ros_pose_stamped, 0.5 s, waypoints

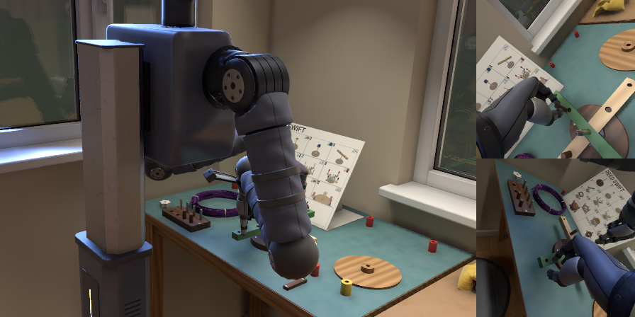R 277 15 84, 0 0 -100, 72 70 0, 9, tips 15 30 125, 16 64 126, 6 43 75, -10 40 66, -21 39 59. L 475 32 125, 0 1 -100, -94 34 0, 1, tips 15 -36 124, 16 -58 126, 7 -45 62, -10 -43 56, -22 -42 51. Base. Camera -588 -953 658, 63 73 -28, 76 -64 4
right_pose: {position: {x: 0.2772, y: 0.0154, z: 0.0838}, orientation: {x: -0.389, y: -0.921, z: 0.001, w: 0.001}}
right_gripper: {position: 0.0090}
right_thumb: {thumb_x: 0.0151, thumb_y: 0.0296, thumb_z: 0.1245}
right_index: {index_x: 0.0156, index_y: 0.0639, index_z: 0.1257}
right_middle: {middle_x: 0.0063, middle_y: 0.0433, middle_z: 0.0746}
right_ring: {ring_x: -0.0098, ring_y: 0.0401, ring_z: 0.0658}
right_little: {little_x: -0.0213, little_y: 0.0390, little_z: 0.0593}
left_pose: {position: {x: 0.4754, y: 0.0322, z: 0.1253}, orientation: {x: -0.574, y: 0.819, z: 0.004, w: 0.002}}
left_gripper: {position: 0.0005}
left_thumb: {thumb_x: 0.0151, thumb_y: -0.0359, thumb_z: 0.1240}
left_index: {index_x: 0.0162, index_y: -0.0578, index_z: 0.1260}
left_middle: {middle_x: 0.0066, middle_y: -0.0450, middle_z: 0.0625}
left_ring: {ring_x: -0.0101, ring_y: -0.0432, ring_z: 0.0558}
left_little: {little_x: -0.0218, little_y: -0.0415, little_z: 0.0508}
base: {forward: 0.0000, left: 0.0000, turn_left: 0.000}

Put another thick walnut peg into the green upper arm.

right_pose: {position: {x: 0.2773, y: 0.0155, z: 0.0837}, orientation: {x: -0.389, y: -0.921, z: 0.001, w: 0.001}}
right_gripper: {position: 0.0088}
right_thumb: {thumb_x: 0.0153, thumb_y: 0.0298, thumb_z: 0.1249}
right_index: {index_x: 0.0154, index_y: 0.0641, index_z: 0.1258}
right_middle: {middle_x: 0.0063, middle_y: 0.0433, middle_z: 0.0747}
right_ring: {ring_x: -0.0098, ring_y: 0.0401, ring_z: 0.0657}
right_little: {little_x: -0.0210, little_y: 0.0390, little_z: 0.0594}
left_pose: {position: {x: 0.4764, y: 0.0315, z: 0.1132}, orientation: {x: -0.571, y: 0.821, z: 0.000, w: 0.003}}
left_gripper: {position: 0.0000}
left_thumb: {thumb_x: 0.0160, thumb_y: -0.0466, thumb_z: 0.1211}
left_index: {index_x: 0.0178, index_y: -0.0470, index_z: 0.1225}
left_middle: {middle_x: 0.0066, middle_y: -0.0452, middle_z: 0.0632}
left_ring: {ring_x: -0.0103, ring_y: -0.0435, ring_z: 0.0556}
left_little: {little_x: -0.0214, little_y: -0.0415, little_z: 0.0508}
